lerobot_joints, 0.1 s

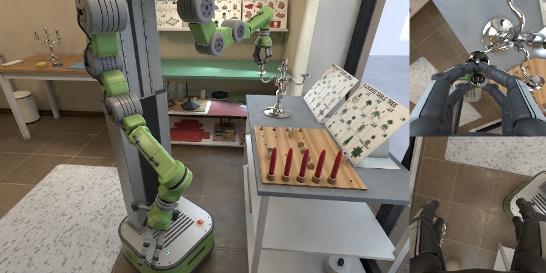R joints 8 -25 49 51 127 102 6, 341 -328 712, -20 -34 -92, -75 66 -8, 126, tips 18 -74 147, 18 74 147, -18 74 147, -18 -74 147. L joints 89 31 60 15 52 -134 143, 96 756 1039, 3 0 -100, 100 2 3, 2, tips 20 7 146, 18 -10 146, -18 -11 146, -18 11 146. Torso joints 761. Base. Camera 810 -601 1379, -57 66 -49, 76 65 -1
{"right_j1.pos": 8.4, "right_j2.pos": -25.3, "right_j3.pos": 49.4, "right_j4.pos": 50.8, "right_j5.pos": 126.7, "right_j6.pos": 101.9, "right_j7.pos": 5.8, "right_grip.pos": 100, "right_thumb_x.pos": 18.4, "right_thumb_y.pos": -73.9, "right_thumb_z.pos": 146.7, "right_index_x.pos": 18.4, "right_index_y.pos": 73.8, "right_index_z.pos": 146.7, "right_middle_x.pos": -18.4, "right_middle_y.pos": 73.7, "right_middle_z.pos": 146.7, "right_ring_x.pos": -18.4, "right_ring_y.pos": -73.7, "right_ring_z.pos": 146.7, "left_j1.pos": 89.2, "left_j2.pos": 30.8, "left_j3.pos": 60.0, "left_j4.pos": 15.4, "left_j5.pos": 51.9, "left_j6.pos": -134.4, "left_j7.pos": 142.7, "left_grip.pos": 1, "left_thumb_x.pos": 19.9, "left_thumb_y.pos": 7.4, "left_thumb_z.pos": 146.1, "left_index_x.pos": 18.4, "left_index_y.pos": -10.2, "left_index_z.pos": 145.6, "left_middle_x.pos": -18.4, "left_middle_y.pos": -11.0, "left_middle_z.pos": 145.6, "left_ring_x.pos": -18.4, "left_ring_y.pos": 11.1, "left_ring_z.pos": 146.0, "t1.pos": 761.5, "forward.pos": 0.0, "left.pos": 0.0, "turn_left.pos": 0.0}

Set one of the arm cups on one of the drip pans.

{"right_j1.pos": 8.6, "right_j2.pos": -25.3, "right_j3.pos": 49.3, "right_j4.pos": 50.8, "right_j5.pos": 126.7, "right_j6.pos": 101.8, "right_j7.pos": 5.8, "right_grip.pos": 100, "right_thumb_x.pos": 18.4, "right_thumb_y.pos": -73.8, "right_thumb_z.pos": 146.7, "right_index_x.pos": 18.4, "right_index_y.pos": 73.6, "right_index_z.pos": 146.7, "right_middle_x.pos": -18.4, "right_middle_y.pos": 73.6, "right_middle_z.pos": 146.7, "right_ring_x.pos": -18.4, "right_ring_y.pos": -73.6, "right_ring_z.pos": 146.7, "left_j1.pos": 89.5, "left_j2.pos": 31.5, "left_j3.pos": 57.6, "left_j4.pos": 16.2, "left_j5.pos": 51.0, "left_j6.pos": -132.1, "left_j7.pos": 141.0, "left_grip.pos": 0, "left_thumb_x.pos": 18.9, "left_thumb_y.pos": -3.6, "left_thumb_z.pos": 140.1, "left_index_x.pos": 18.4, "left_index_y.pos": 6.8, "left_index_z.pos": 137.6, "left_middle_x.pos": -18.4, "left_middle_y.pos": 6.0, "left_middle_z.pos": 137.6, "left_ring_x.pos": -18.4, "left_ring_y.pos": -5.9, "left_ring_z.pos": 138.0, "t1.pos": 761.5, "forward.pos": 0.1, "left.pos": -0.1, "turn_left.pos": 0.0}
